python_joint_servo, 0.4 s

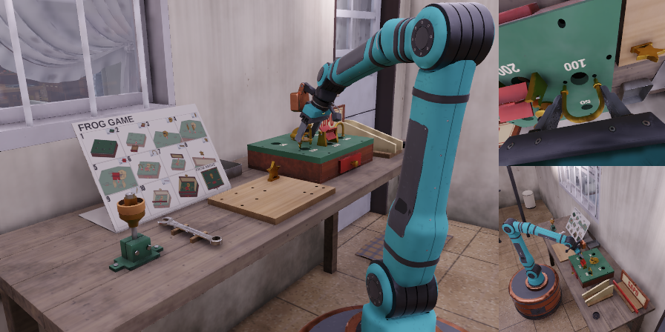R joints -20 -14 120 20 52 -44, 538 237 917, 27 38 -88, -82 58 0, 69. Base. Camera -898 235 1224, 95 13 -28, 13 -99 -3
arm.servo_j([-0.348, -0.239, 2.098, 0.351, 0.904, -0.773])
arm.gripper.move(0.069)
base.move(0.000, 0.000, 0.000)

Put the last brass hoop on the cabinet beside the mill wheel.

arm.servo_j([-0.349, -0.237, 2.115, 0.359, 0.878, -0.774])
arm.gripper.move(0.059)
